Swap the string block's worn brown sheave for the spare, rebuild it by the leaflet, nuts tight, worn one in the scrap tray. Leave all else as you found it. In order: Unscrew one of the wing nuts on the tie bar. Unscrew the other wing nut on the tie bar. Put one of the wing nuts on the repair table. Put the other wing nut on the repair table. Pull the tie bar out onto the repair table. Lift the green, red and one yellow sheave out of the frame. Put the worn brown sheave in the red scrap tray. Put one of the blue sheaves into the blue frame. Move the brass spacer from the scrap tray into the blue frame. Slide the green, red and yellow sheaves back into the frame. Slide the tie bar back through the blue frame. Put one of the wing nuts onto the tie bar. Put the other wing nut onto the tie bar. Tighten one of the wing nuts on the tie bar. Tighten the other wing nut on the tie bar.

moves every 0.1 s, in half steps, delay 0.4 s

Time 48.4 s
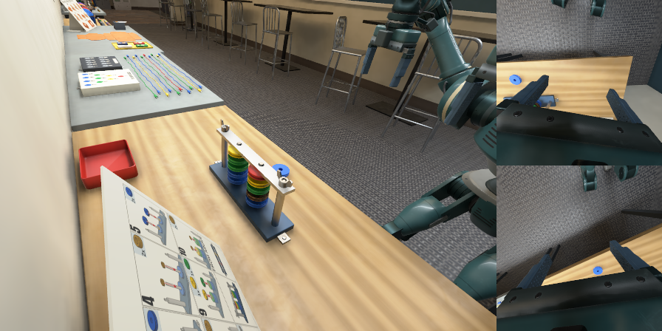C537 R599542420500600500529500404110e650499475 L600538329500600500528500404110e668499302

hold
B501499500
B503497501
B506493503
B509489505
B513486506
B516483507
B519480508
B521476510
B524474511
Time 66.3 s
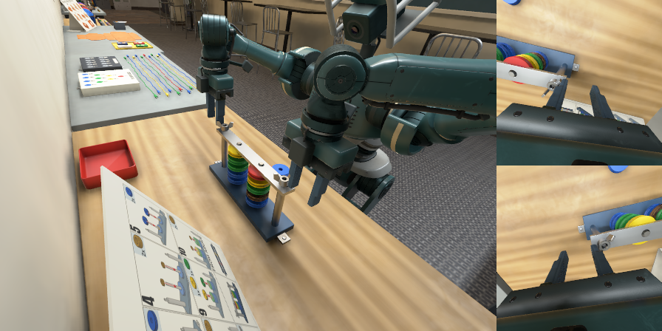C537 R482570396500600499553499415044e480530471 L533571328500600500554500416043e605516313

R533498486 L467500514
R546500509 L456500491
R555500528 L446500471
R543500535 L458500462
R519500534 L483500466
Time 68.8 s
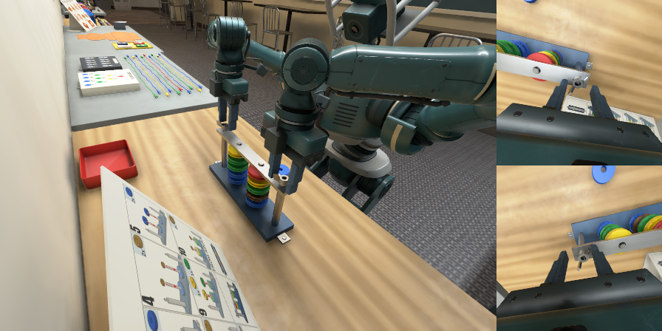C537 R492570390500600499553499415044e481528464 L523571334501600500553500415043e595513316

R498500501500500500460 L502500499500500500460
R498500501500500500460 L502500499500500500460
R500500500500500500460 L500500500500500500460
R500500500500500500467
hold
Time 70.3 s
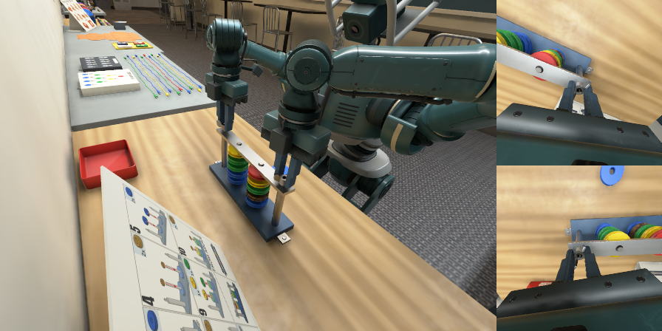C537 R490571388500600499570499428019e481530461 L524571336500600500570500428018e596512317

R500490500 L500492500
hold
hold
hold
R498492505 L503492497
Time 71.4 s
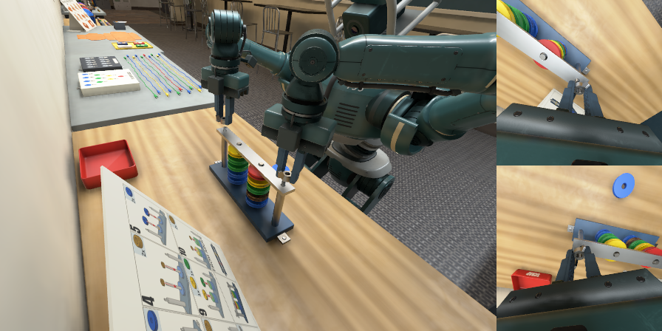C537 R489567390500600499584499446019e481529462 L525568334500600500584500446018e598510318

R461576566502510499500 L564538425499508498500e565556469
R477598541500508500500 L555554437499508498500e556562473
R489608517500508500500 L543574450500508500500
R497606503 L526592471499508498500
R500596500500504500500 L510598488499508498500e510550486
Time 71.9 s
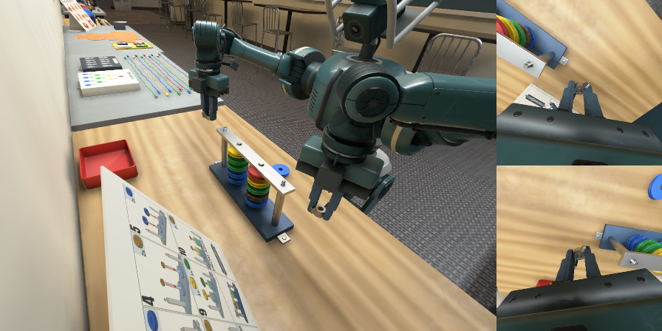C537 R476577411500600499580499439019e479535483 L540575317500600500581500441018e613520310

R501570502 L503592497500506500500
R501542502 L502582499
R500516500 L501558502
R500506500 L500534500
L500514500
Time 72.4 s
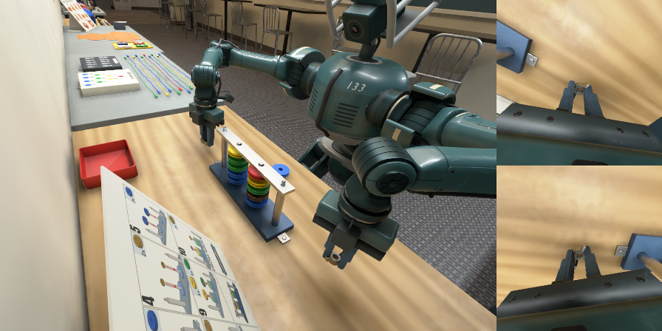C537 R474603414501600499576499435019e477547489 L548596308501600500576500436018e622534304

hold
hold
R500500500500500500537 L500502500500500500532
R500498500 L500500500
hold
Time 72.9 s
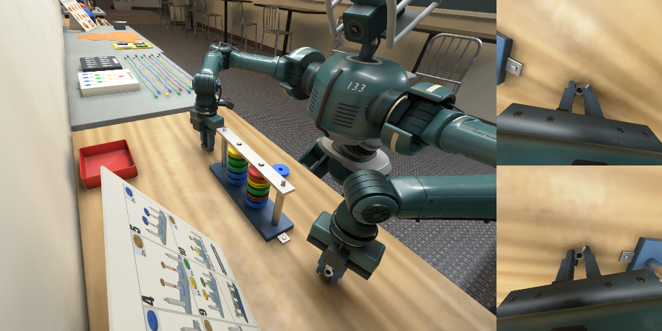C537 R474607414500600499576499435019e477549489 L548607308500600501576500435018e621539303

R500494500 L500494500
R500478500500504500500 L500480500500496500500
R500458500500510500500 L500462500500486500500
R497426499500530500500 L498444501500458500500
R499402498500550500500e506450493 L498432501500430500500e503472507
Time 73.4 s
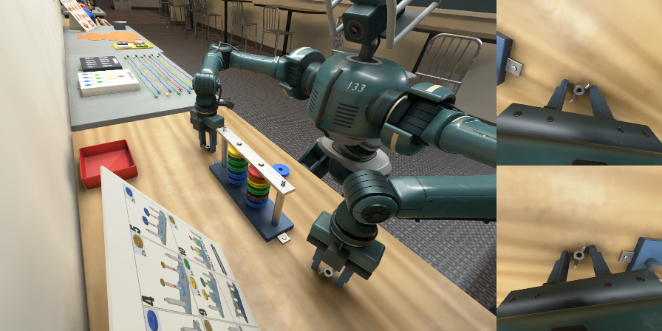C537 R474606414500600499576499435043e477549490 L548607308500600501576500435046e622539303

R502386495500564500500 L500426500500414500500e503466509
R507386489500570500500 L500424500500410500500
R519398470500574500500 L500424500500412500500
R532412448500580500500 L499424498500410500500
R547442425500580500500 L500424500500408500500e496464512
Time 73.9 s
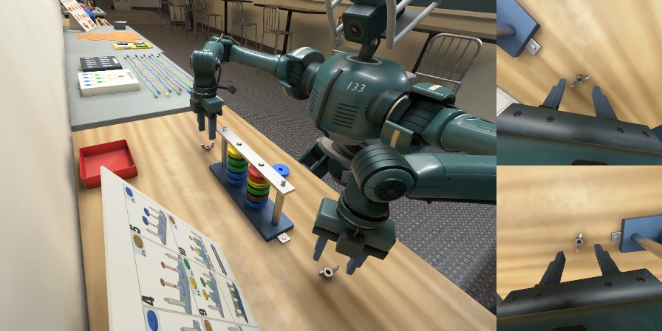C537 R474589414500600499556499417056e478543489 L547594308500600500594500467050e622536304

R556470411500574500500 L500424500502410499500e495460515
R560488403500570500500 L500422500500410500500
R562494402498566501500e525468407 L500426500500410500500
R561498400498564501500e532472407 L500428500500412500500
R562498402498564501500e538476407 L502434499502416499500
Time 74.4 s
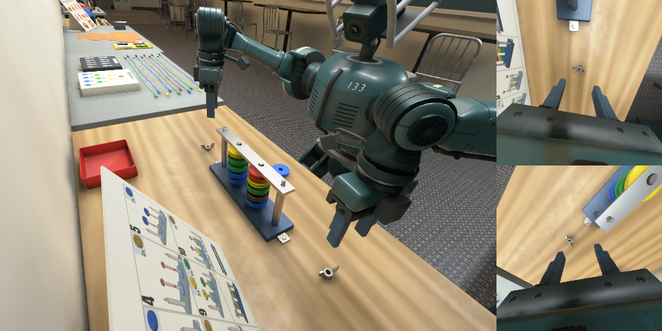C537 R482567402500600499491499400056e480529477 L548574308499600500589500546050e623528307

R560498403498562501500e545482409 L513462495502422499500
R557498406496560501500e550484411 L523494494500426500500
R546498423496548501500 L519532495499424498500
R534498447498534501500 L506554500499424498500e513524489
R516500473498518501500 L500554500500436500500e506526487
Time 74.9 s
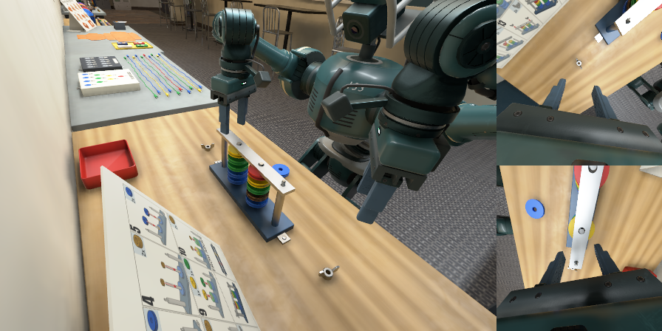C537 R498565376501600500437500422056e488521452 L548556308500600501530500595050e621519311

L500540500500454500500
L500520500500476500500
R499500503499500498500
L500502500
R500500500500500500500 L500500500500500500500
